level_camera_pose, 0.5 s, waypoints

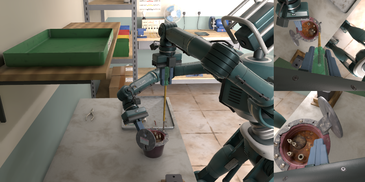R 25 603 920, 40 69 -60, -77 -10 -63, 0. L 117 370 963, -1 100 1, 92 0 39, 23. Base. Camera 703, 0 39 92, 100 1 0
R506651480540569440423490437000 L529592491499600501592500539023 B500500500

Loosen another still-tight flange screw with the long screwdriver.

R506652480540570441423492437000 L529594491500600501506499600000
